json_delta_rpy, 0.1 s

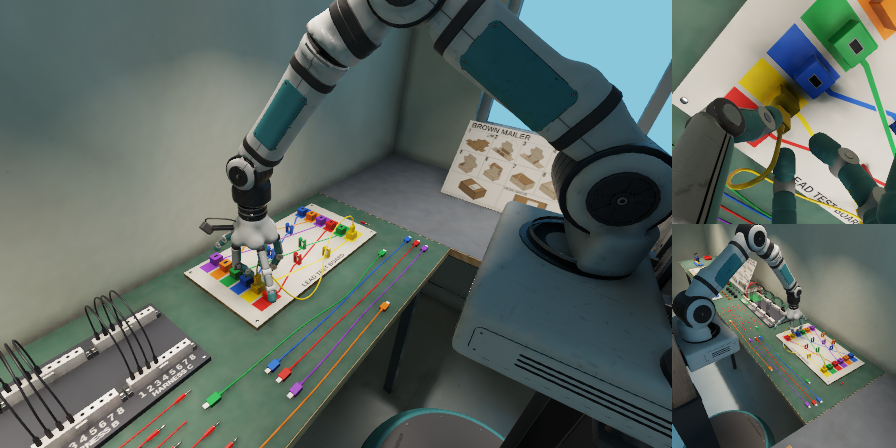R 612 84 837, 0 0 -100, -24 -97 0, 28, tips 0 -16 147, 112 -36 129, 16 23 147, -13 18 147, -111 -36 129. Base. Camera 162 532 1367, 41 -74 -54, -85 -52 7

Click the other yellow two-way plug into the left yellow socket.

{"arm": {"grip": 0.16, "thumb": {"thumb_x": 0.0, "thumb_y": 1.2, "thumb_z": 0.8}, "index": {"index_x": 1.4, "index_y": -0.1, "index_z": 0.3}, "middle": {"middle_x": -0.7, "middle_y": -2.1, "middle_z": -0.5}, "ring": {"ring_x": 0.8, "ring_y": -2.0, "ring_z": -0.4}}}
